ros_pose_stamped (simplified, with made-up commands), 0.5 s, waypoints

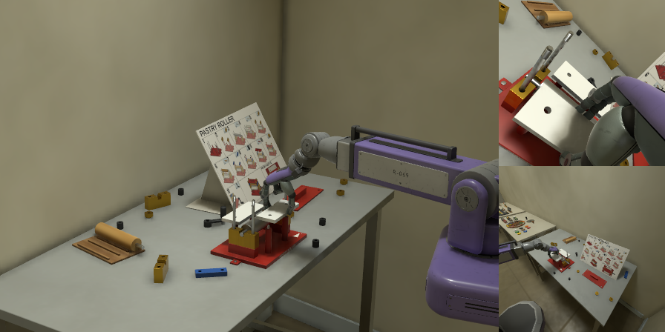R 615 -243 991, -1 -5 -100, 98 -17 0, 52, tips 14 11 123, 24 78 123, 7 79 123, -8 28 64, -17 31 57. Base. Camera 5 1676 1800, 32 -89 -32, -94 -34 1
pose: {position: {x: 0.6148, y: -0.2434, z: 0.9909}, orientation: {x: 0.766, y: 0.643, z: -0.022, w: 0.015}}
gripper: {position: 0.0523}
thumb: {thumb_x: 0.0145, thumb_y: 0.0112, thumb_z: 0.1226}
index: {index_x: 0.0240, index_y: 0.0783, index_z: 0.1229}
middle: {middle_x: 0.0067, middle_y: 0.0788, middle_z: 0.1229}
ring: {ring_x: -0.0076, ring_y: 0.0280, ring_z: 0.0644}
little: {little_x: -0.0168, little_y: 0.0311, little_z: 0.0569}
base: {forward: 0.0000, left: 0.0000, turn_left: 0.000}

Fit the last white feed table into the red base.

pose: {position: {x: 0.6145, y: -0.2448, z: 0.9783}, orientation: {x: 0.765, y: 0.643, z: -0.022, w: 0.016}}
gripper: {position: 0.0376}
thumb: {thumb_x: 0.0158, thumb_y: 0.0355, thumb_z: 0.1174}
index: {index_x: 0.0226, index_y: 0.0637, index_z: 0.1210}
middle: {middle_x: 0.0056, middle_y: 0.0660, middle_z: 0.1199}
ring: {ring_x: -0.0085, ring_y: 0.0289, ring_z: 0.0625}
little: {little_x: -0.0163, little_y: 0.0312, little_z: 0.0576}
base: {forward: -0.0001, left: -0.0001, turn_left: 0.000}
